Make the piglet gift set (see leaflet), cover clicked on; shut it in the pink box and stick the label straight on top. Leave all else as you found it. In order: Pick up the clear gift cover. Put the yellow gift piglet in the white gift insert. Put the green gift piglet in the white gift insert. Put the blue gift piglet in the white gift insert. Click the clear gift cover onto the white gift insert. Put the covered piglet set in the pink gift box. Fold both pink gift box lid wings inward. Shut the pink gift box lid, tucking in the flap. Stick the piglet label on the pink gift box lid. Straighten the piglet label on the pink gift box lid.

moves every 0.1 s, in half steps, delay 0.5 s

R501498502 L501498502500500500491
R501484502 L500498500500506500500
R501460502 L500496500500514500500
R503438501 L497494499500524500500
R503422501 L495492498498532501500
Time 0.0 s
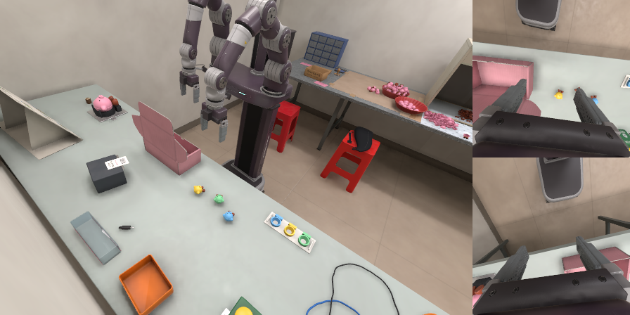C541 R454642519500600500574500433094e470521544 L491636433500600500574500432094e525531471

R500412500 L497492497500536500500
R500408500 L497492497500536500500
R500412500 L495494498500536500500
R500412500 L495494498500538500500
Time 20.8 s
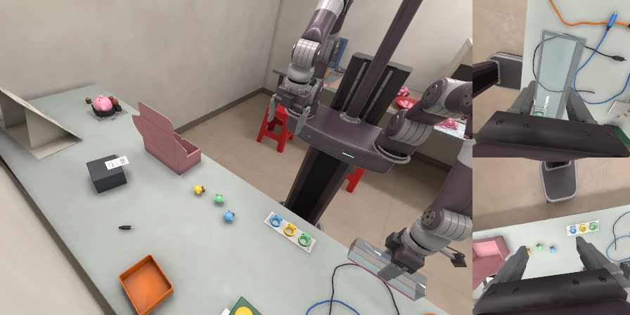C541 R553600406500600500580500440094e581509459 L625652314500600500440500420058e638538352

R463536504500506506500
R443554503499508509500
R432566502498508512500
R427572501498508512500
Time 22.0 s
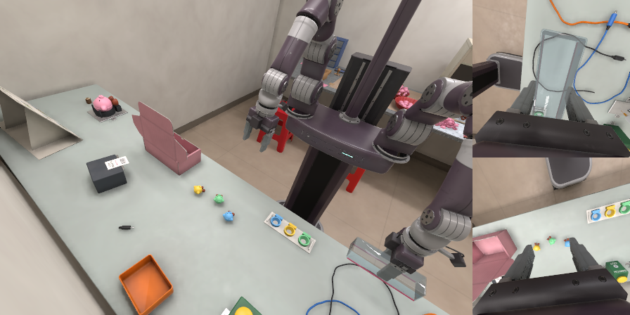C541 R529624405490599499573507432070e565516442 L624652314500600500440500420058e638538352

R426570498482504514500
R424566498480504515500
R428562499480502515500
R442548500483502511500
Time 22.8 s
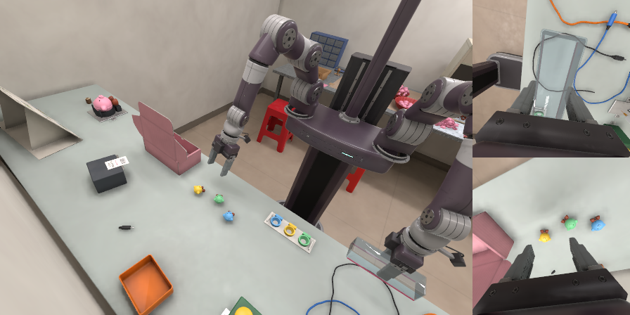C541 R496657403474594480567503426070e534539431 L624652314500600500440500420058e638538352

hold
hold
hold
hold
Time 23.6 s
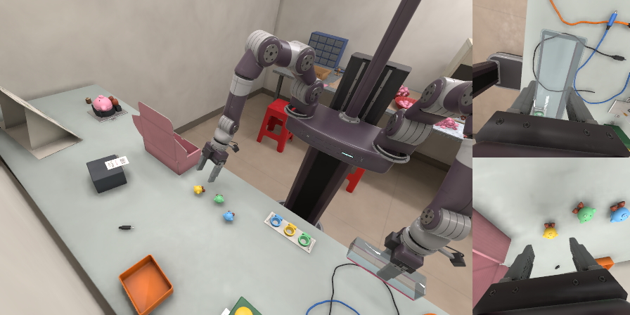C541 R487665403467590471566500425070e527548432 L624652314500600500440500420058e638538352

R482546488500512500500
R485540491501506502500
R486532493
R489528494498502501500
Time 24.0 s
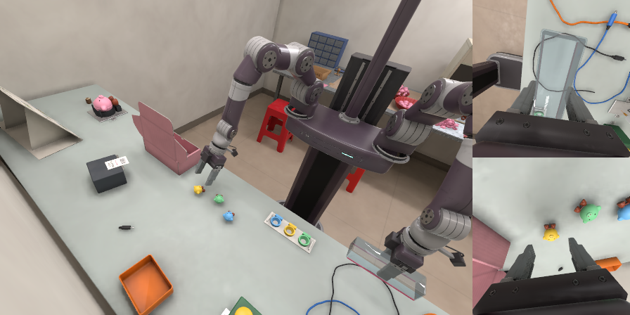C541 R484670401466590474561500421064e526552430 L624652314500600500440500420058e638538352

R492516497498502501497
hold
hold
R503498503500498500497
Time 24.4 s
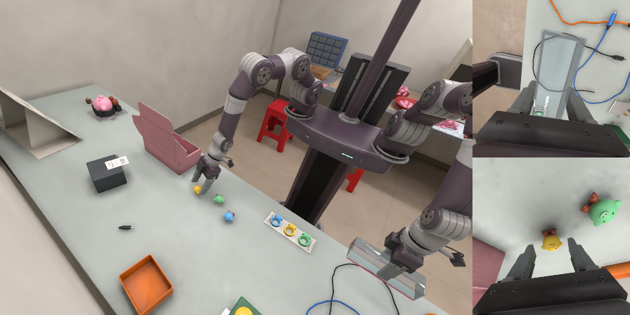C541 R480680398464590477555500417064e524563426 L624652314500600500440500420058e638538352

R503498501
R501498502500500500497
hold
R501498502500500500497
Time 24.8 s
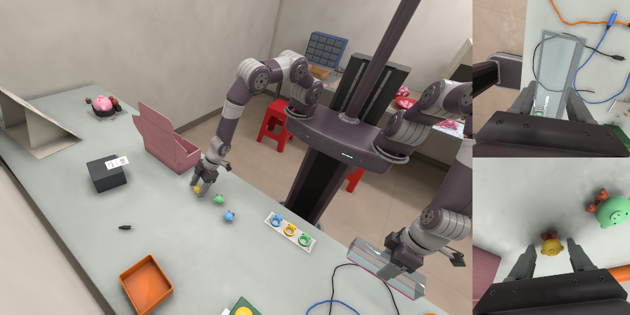C541 R479683397463590476555500416061e522567425 L624652314500600500440500420058e638538352

hold
R503498501500500500497
hold
R501498502500500500497
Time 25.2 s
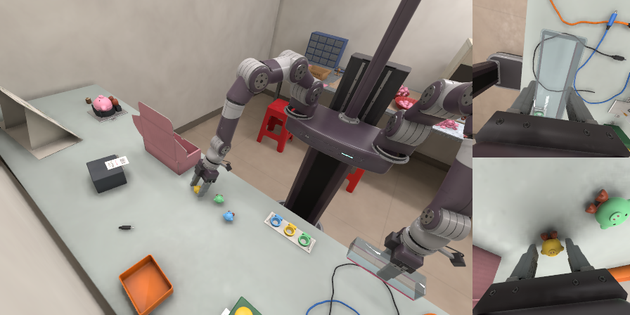C541 R479683398464590476555500417055e522567426 L624652314500600500440500420058e638538352

hold
R501498502500500500497
hold
R502498499500500500497
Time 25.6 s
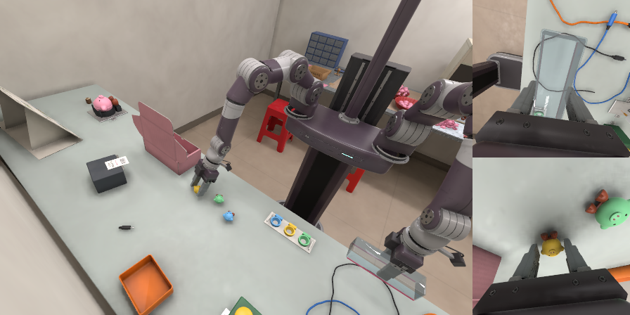C541 R479683398464590476555500417049e522567426 L624652314500600500440500420058e638538352

hold
R501498502500500500497
hold
R501498502498500501497
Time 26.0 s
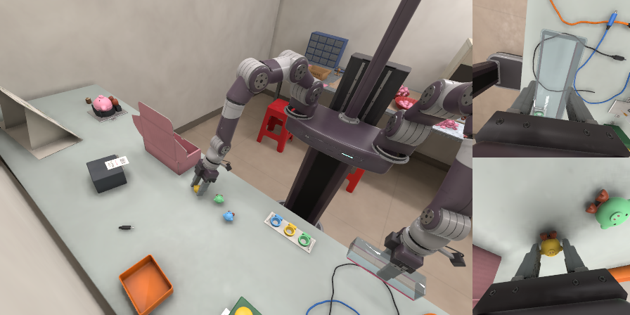C541 R479683398464590476555500417044e522567426 L624652314500600500440500420058e638538352

hold
R503498501
R503494501
R503472503
R505446502
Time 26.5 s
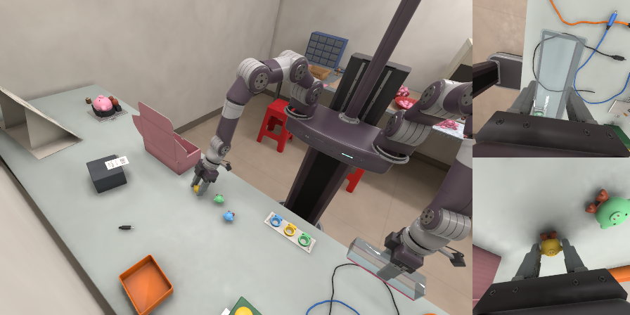C541 R479683397464590476555500417043e522567426 L624652314500600500440500420058e638538352

R513422501502500499500
R528414495502500495500
R556440479504496490500
R584470462507494484500
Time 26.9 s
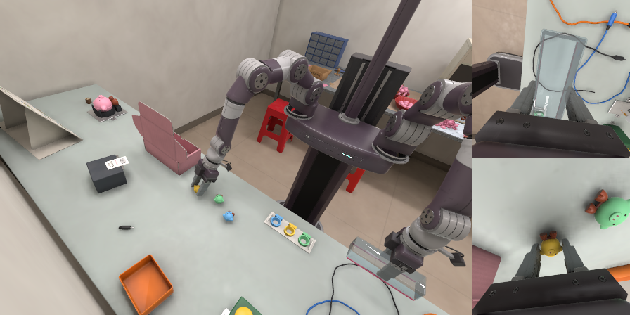C541 R479683397464590476555500417043e522567426 L624652314500600500440500420058e638538352

R596490455508492482500e548482470 Le499502496
R602496453510490481500
R604496452510490483500
R605494451511490485500
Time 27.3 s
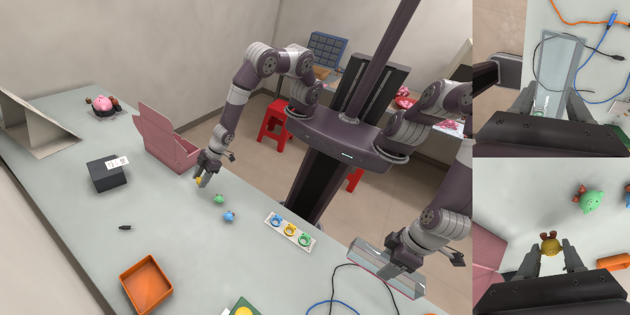C541 R482668397465591476555500417043e528553428 L624652314500600500440500420058e638538352

R606496453509488485500
R604496454510488487500
R600496453511488489500
R600496453509486490500
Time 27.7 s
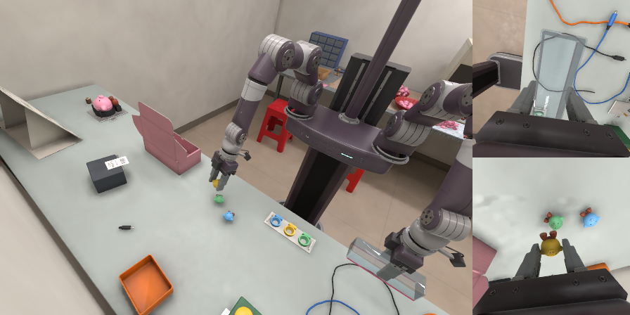C541 R501665389478595480560497420043e538548422 L624652314500600500440500420058e638538352

R601496455507486491500
R599494456508486493500
R599494456506486493500
R598494454505488496500
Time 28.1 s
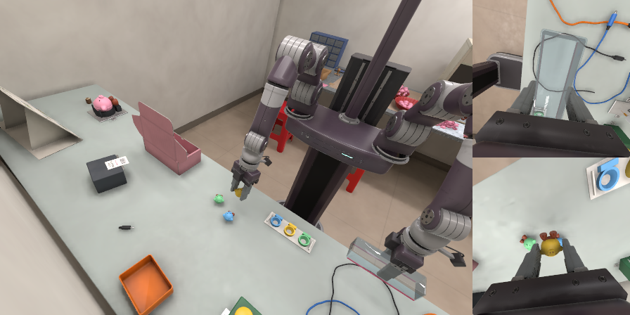C541 R524664379488598487566498425043e549546414 L624652314500600500440500420058e638538352

R596496455505488496500
R591496457503488497500
R575496466501492497500
R555496476501494497500
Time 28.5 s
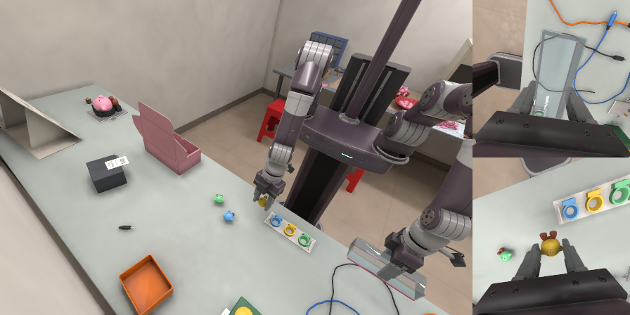C541 R545663369494600493573500431043e561546407 L624652314500600500440500420058e638538352

R530496488
hold
hold
hold
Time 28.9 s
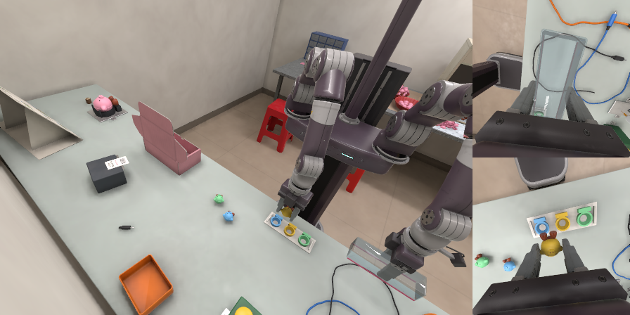C541 R565662360496600496579501438043e573547401 L624652314500600500440500420058e638538352

hold
hold
R499518503
R498540505
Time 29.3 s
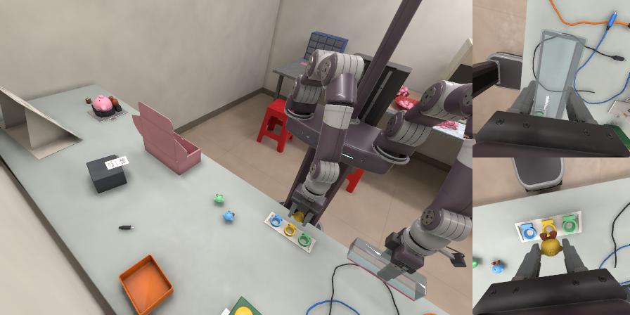C541 R573662356497600497580501440043e578548400 L624652314500600500440500420058e638538352

R496554506
R496556506
R498550505
R500540506
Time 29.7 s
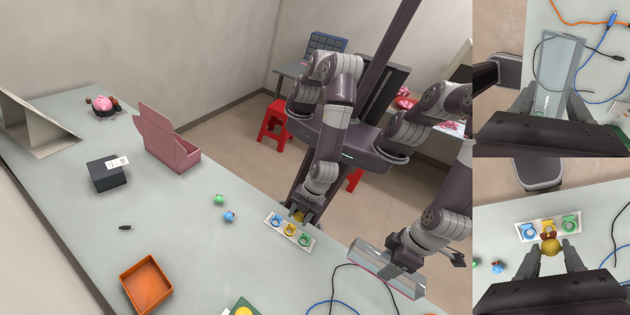C541 R573662356497600497580500440043e578548400 L624652314500600500440500420058e638538352

R501534504
R501530502500500500505
R498516501
hold
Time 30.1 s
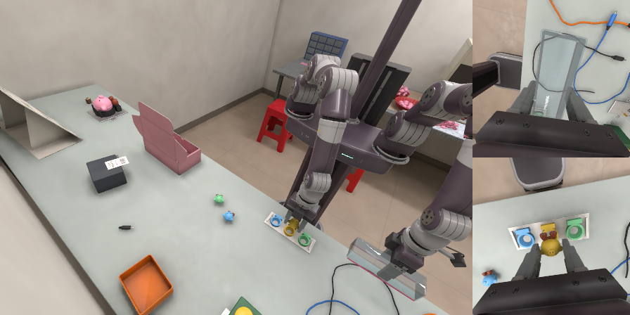C541 R572675357497600497580501440043e577559395 L624652314500600500440500420058e638538352

hold
hold
hold
R501498502
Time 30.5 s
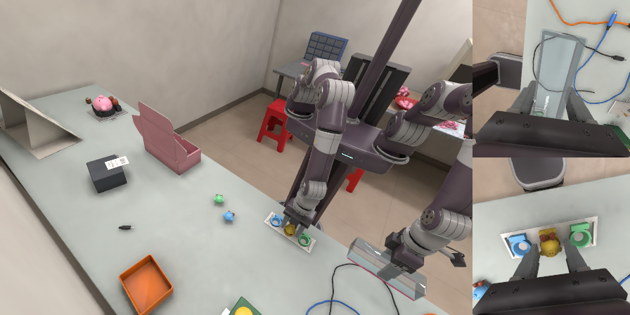C541 R572682357497600498580501440048e577564393 L624652314500600500440500420058e638537352

R501494502
R501476502
R499452503
R498426505
R492414507498496501522
R467438520499486507500
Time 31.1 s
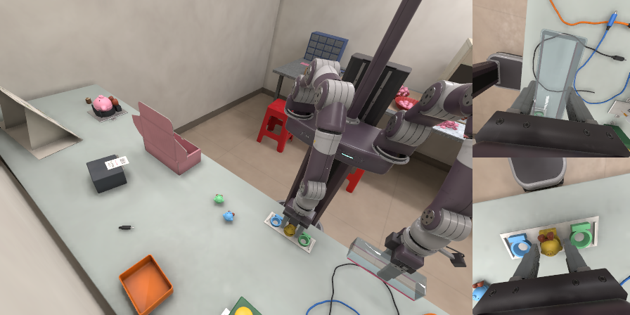C541 R572682357497600497580501440048e577564393 L624652314500600500440500420058e638538352

R440468537499476513500
R424490546497472514500
R417498551496470512500
R414502554496470510500
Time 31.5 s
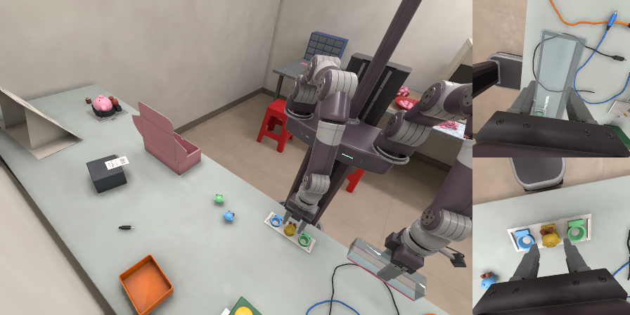C541 R572672357497600497580500440048e577556396 L624652314500600500440500420058e638538352

R414502554492472507500
R413502552491474504500
R416500549490478502500
R433500538492486501500
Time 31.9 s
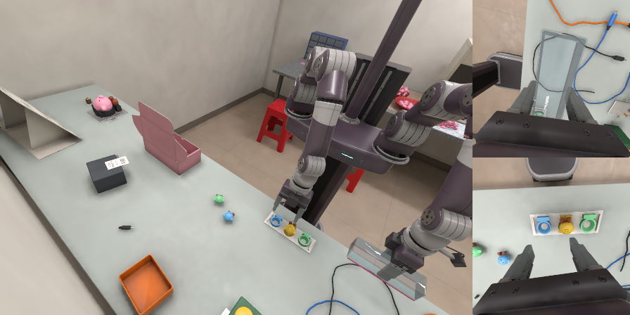C541 R561663363491599493588505453070e572547403 L624652314500600500440500420058e638538352

R452500526494492500500
R463498521495494498500
R467498520495494498500
R466500522493494499500
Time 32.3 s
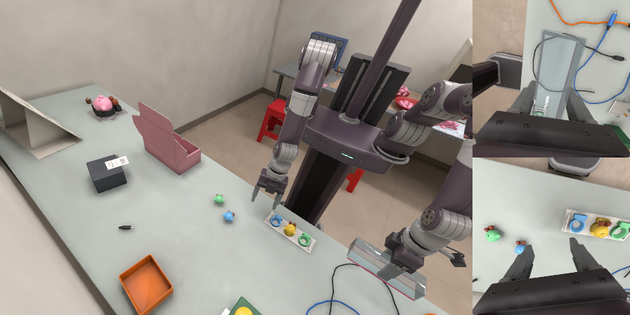C541 R542664374488598485596507473070e560544409 L624652314500600500440500420058e638538352

R450500531488490498500
R430500541483486496500
R422500547479484496500
R424500546480484497500
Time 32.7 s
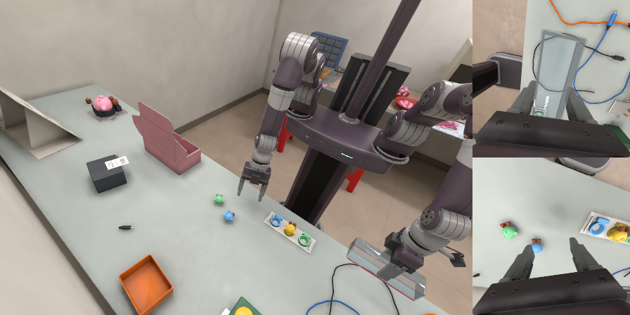C541 R530664380491597479598505481070e547542410 L624652314500600500440500420058e638538352

R440500539483488500500
R457498528487490501500
R477498513
R493498505
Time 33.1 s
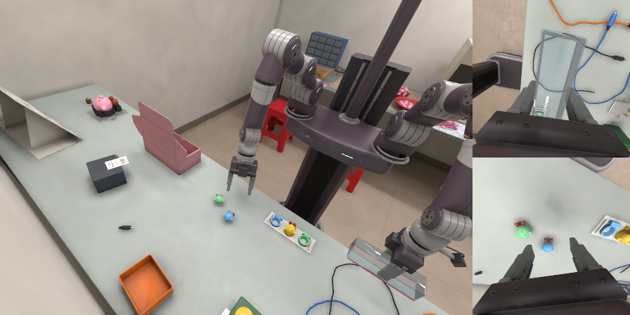C541 R519665386495595470599502488070e535543418 L624652314500600500440500420058e638537352

R500498500499500503500
hold
hold
R500516494500502500497
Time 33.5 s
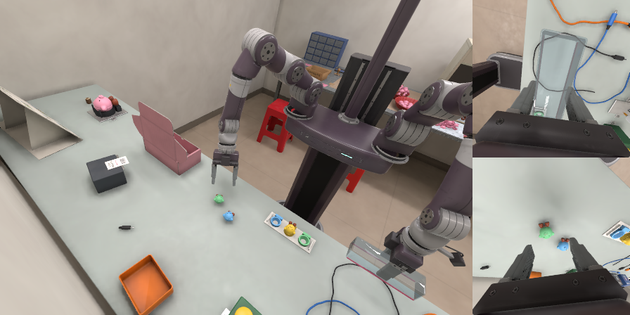C541 R505665394500590457600499499070e523547430 L624652314500600500440500420058e638538352

R498534486
R497544477500504500497
R497548475500504500497
R498546479500502500496
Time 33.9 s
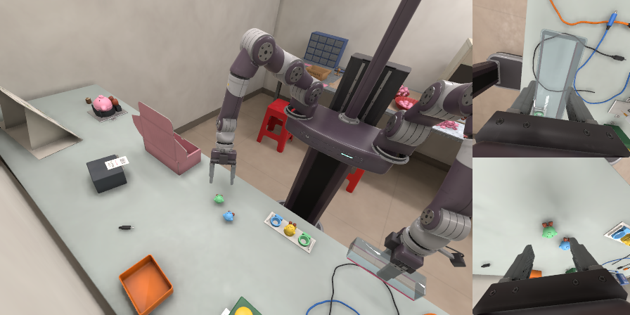C541 R503665395499590456600500499070e523547431 L624652314500600500440500420058e638538352

R499540481
R500532485
R501526487
R501516493
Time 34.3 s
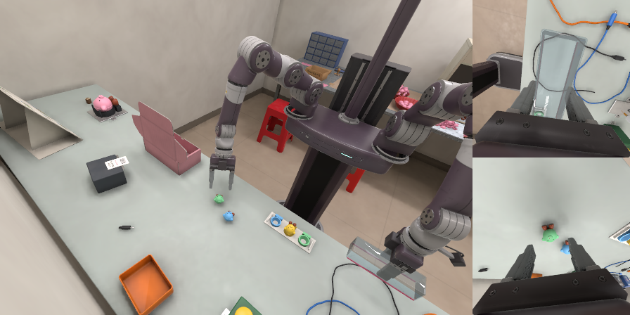C541 R503672392499590457600500498066e521554427 L624652314500600500440500420058e638538352

hold
hold
R501498502501502502497
hold
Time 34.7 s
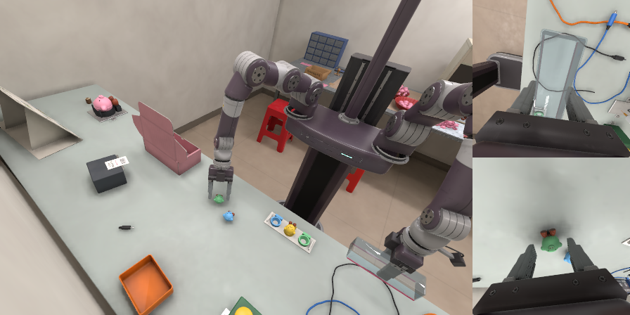C541 R502681387499590457600499497062e519563423 L624652314500600500440500420058e638537352

R502498499498500501497
hold
R501498502500500500497
hold
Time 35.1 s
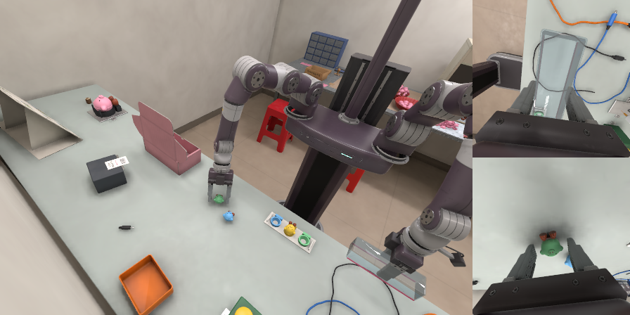C541 R502683386499590457600500497062e519565422 L624652314500600500440500420058e638537352

R501498502500500500497
hold
R503498501500500500497
hold
